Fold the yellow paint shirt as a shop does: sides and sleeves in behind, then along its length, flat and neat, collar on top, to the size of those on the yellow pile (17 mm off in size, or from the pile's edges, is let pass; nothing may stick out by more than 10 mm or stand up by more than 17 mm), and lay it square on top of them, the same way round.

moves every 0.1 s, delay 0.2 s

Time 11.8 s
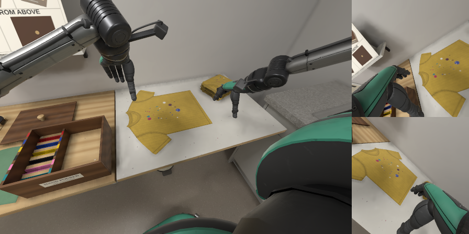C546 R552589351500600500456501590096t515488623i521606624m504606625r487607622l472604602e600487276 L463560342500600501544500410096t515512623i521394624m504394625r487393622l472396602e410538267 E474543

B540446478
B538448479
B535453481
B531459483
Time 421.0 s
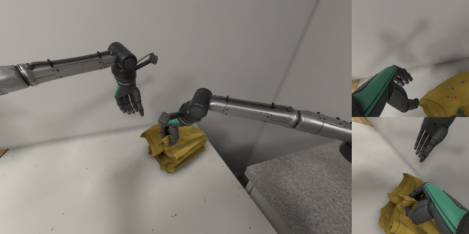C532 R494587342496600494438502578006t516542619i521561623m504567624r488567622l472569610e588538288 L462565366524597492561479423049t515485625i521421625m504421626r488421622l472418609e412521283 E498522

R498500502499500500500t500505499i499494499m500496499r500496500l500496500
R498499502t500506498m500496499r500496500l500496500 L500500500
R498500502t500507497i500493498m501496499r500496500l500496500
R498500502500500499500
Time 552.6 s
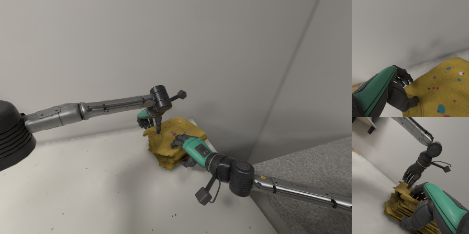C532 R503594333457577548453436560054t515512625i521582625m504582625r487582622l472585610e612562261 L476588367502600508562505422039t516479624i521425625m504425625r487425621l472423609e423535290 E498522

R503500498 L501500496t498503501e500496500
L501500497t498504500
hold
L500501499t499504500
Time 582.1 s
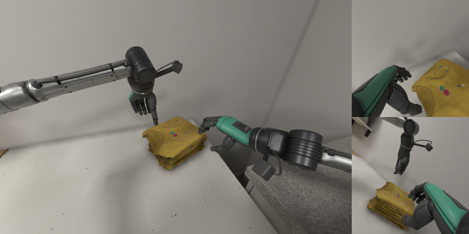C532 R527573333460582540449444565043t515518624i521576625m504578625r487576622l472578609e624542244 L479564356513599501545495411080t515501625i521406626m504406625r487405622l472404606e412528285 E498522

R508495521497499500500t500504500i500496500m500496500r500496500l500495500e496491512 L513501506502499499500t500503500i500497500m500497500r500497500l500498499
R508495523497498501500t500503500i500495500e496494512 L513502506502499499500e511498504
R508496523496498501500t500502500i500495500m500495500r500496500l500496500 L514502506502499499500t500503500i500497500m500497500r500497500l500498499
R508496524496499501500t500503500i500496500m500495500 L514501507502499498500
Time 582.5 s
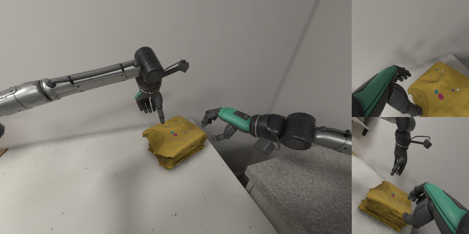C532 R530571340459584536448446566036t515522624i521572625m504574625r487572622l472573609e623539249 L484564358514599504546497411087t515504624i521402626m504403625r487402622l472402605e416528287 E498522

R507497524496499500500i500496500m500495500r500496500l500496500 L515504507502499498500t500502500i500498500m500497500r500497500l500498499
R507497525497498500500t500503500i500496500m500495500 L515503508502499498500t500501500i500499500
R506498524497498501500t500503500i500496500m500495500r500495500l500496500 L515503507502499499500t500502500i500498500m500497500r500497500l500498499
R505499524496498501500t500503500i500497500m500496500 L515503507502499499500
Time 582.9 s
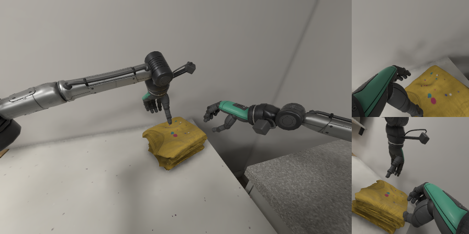C532 R532570350458585530447450568027t515525624i521567625m504568625r487568622l472569609e620539255 L490566361516598507547498412093t515507624i521399625m504399625r487399622l472399604e422529289 E498522

R503499523496498501500t500503500i500496500m500495500r500496500l501496500 L515503507503498499500t500502499i500498499m500497500r500498500l500498499
R502499524496498501500t500503500m500497500 L515504507503499498500t500502499r501498500
R501502523496498502500t500504500l500498500 L514505507503499498500t500503499i500497499m500497500r501498500l500499499
R501506524496498502500t500501500e487504518 L514505507502499498500r500498500l500499499
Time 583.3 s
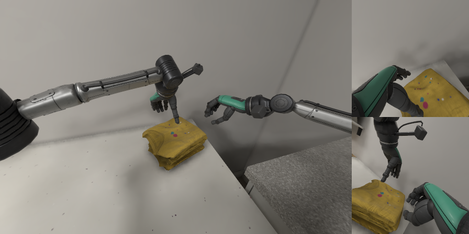C532 R534570360455586523445453569019t515529624i521563625m504562625r487563622l473565609e615541263 L496567364518598510549500413096t515509624i521400626m504396625r487396622l472397603e427530291 E498522

R501510524497498502500t500505499i500497499m500498500 L514506506502499499500t500501500i500496499m500499500r500499500
R500514524497499502500t499500500i500499500m500500501 L513507506503499499500t500501500i500497499m500499500r500499500l500497498e511501502
R499518523497499503500t500504499i500498499m500499499 L513508506503499499500
R499519519497498503500t500499501i500501501m500501500 L512508506502499499500
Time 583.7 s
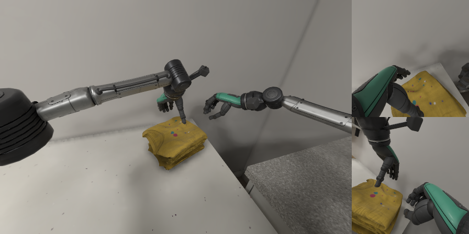C532 R534574369452586517445455570013t515532624i521560625m504561625r487563622l472564609e609543271 L502570367520597514550502414096t515512623i521395625m504394625r488394622l472399604e432531292 E498522

R499520516497498502500 L512509505502499498500
R498519512497499502500 L511509505503499498500
R498519508498499501500 L510509504
R498520505 L509509504502499499500
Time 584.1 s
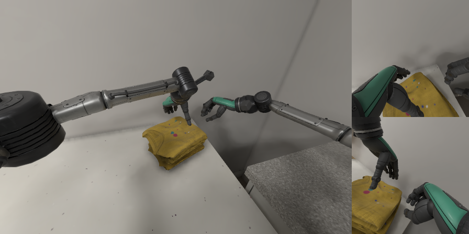C532 R533582376448585512444456570015t515531625i521561626m504562625r487563622l472564609e602549277 L507573370521596517551504414096t515512623i521394624m504394625r488393622l473399604e437533292 E498522

R498520503500500500500 L509508504502499499500
R497521502 L508508503502499499500
R498521501 L507507503
R497519500 L506507503501499499500
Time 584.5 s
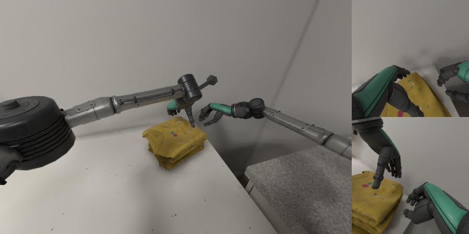C532 R532590378448585511444456571015t515531625i521561626m504562625r487563622l472564609e599554279 L510577371522595520552505415096t515512623i521394624m504394625r488393622l473399604e441535293 E498522

R497517500e497505501 L506505503
R499510500 L504503501501500500500
L501501500501500500500
R500499499
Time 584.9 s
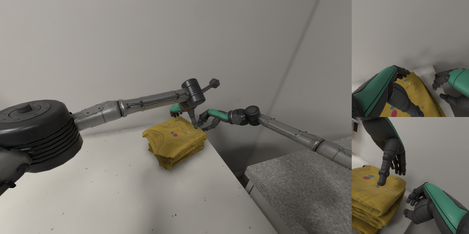C532 R531597378448585511444456571015t515531625i521561626m504562625r487563622l472564609e598556279 L513579373523595521553506415096t515512623i521394624m504394625r488393622l473399604e443537293 E498522

hold
hold
R499500499 L499501500
R498500499 L499504499
R498501498 L500506499
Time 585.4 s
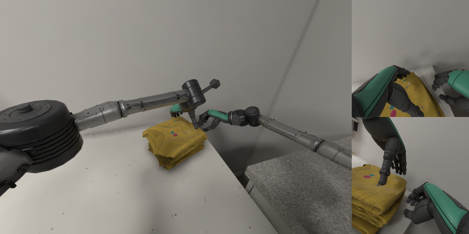C532 R531597378448585511444456571015t515531625i521561626m504562625r487563622l472564609e598556279 L513579372523595521553506416096t515512623i521394624m504394625r488393622l473399604e443537293 E498522

R498501498 L500506499
R498501498 L500506499
R498500498 L500506499
R498500498 L500506500e501499500
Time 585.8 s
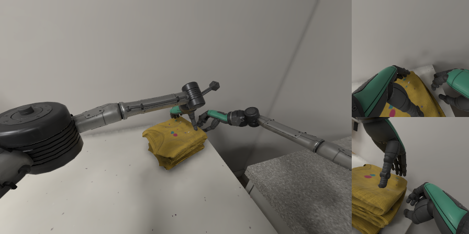C532 R531597377448585511444456571015t515531625i521561626m504562625r487563622l472564609e598556279 L512582372523595521553506416096t515512623i521394624m504394625r488393622l473399604e443538293 E498522

R498500498 L500506500
R497500498 L500505500
R498500498 L500506499
R498500498 L500505500
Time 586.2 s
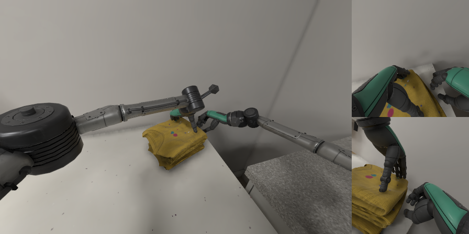C532 R530598377448585511444456571015t515531625i521561626m504562625r487563622l472564609e599556278 L512584372523595521553506416096t515512623i521394624m504394625r488393622l473399604e443539293 E498522

L500505500
R498499498 L500504500
R498499499 L500504499
L500503499
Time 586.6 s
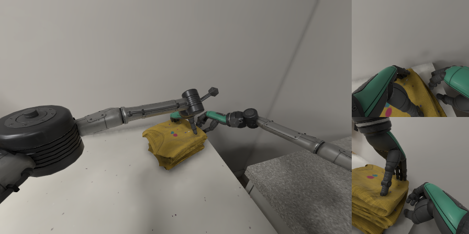C532 R529598376448585511444456571015t515531625i521561626m504562625r487563622l472564609e599556278 L513587372523595521553506416096t515512623i521394624m504394625r488393622l473399604e443540293 E498522

hold
hold
L500501500
Ri500501499
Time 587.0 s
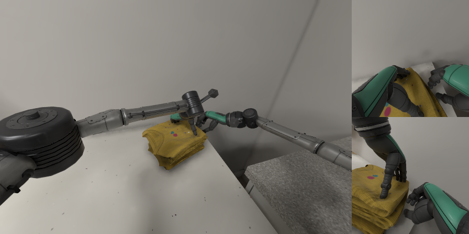C532 R529598376448585511444456571015t515531625i521561625m504562625r487563622l472564609e599556278 L513588372523595521553506416096t515512623i521394624m504394625r488393622l473399604e443540293 E498522

L500502500
L500503501
L501503501
L502503502r499501499
R500500500i501500501 L503503503m501500500
L504502503t501500500
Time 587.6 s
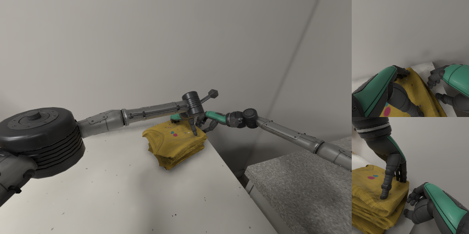C532 R529598376448585511444456571016t515531625i521562625m504562625r487563622l472564609e599556278 L513588373523595521553506416096t514513623i521394624m504394625r487393621l473399604e444540293 E498522

L505502502
L504502502r500500501
L503502502t502499501r501500501
Ri500501500 Lt502498501
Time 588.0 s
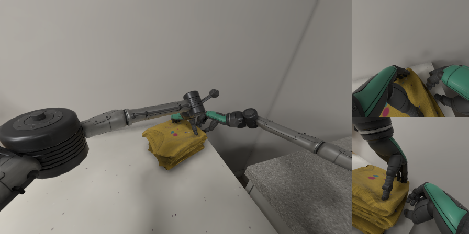C532 R529598376448585511444456571015t515531625i521561625m504562625r487563622l472564609e599556278 L514588374523595521553506416096t514513622i521394624m504393625r487393621l473399604e445541293 E498522

Lr501501501
Lm500501500
Lt503498501
hold
L502502500
L504502500r500502500
L505502500
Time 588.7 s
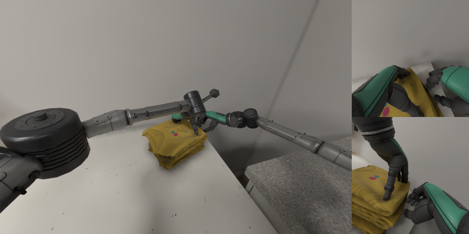C532 R529598376448585511444456571015t515531625i521561625m504562625r487563622l472564609e599556278 L514588374523595521553506416096t515513623i521394624m504393625r487392622l473399604e446541293 E498522

L506502501m500501501
L505502501
L505502501m500501501r501502501
Ri500502501 L504502501
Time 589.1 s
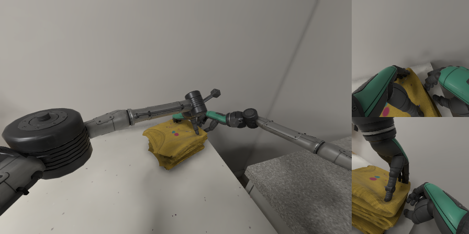C532 R529598376448585511444456571015t515531625i521561625m504562625r487563622l472564609e599556278 L515588374523595521553506416096t515512623i521394624m504393625r487393621l473399604e447541293 E498522

hold
hold
Lm500502500
L502502500
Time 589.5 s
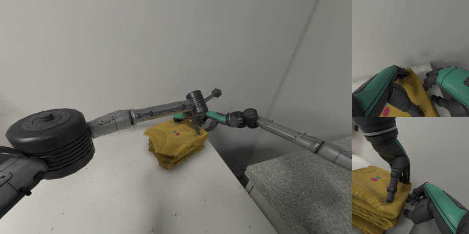C532 R529598376448585511444456571016t515531625i521562625m504562625r487563622l472564609e599556278 L516588375523595521553506416096t516512623i521394624m504393625r487393621l473399604e448541293 E498522

Ri501501500 Lr499502500
Lt501500500
L502502500500500499500
L503503501
L504503501
L505502502r500501501
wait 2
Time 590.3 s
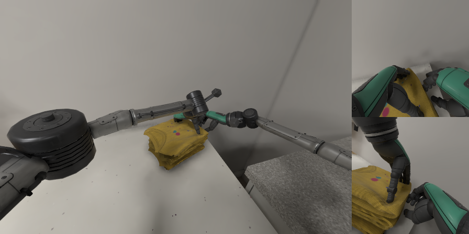C532 R529598376448585511444456571015t515531625i521562625m504562625r487563622l472564609e599556278 L516588375523595522554506416096t515512623i521394624m503394625r487393621l473399604e449541293 E498522

L502503500m501502500
Lr501502501
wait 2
Ri500502500
Lr500502500
hold
Lm501501501
hold
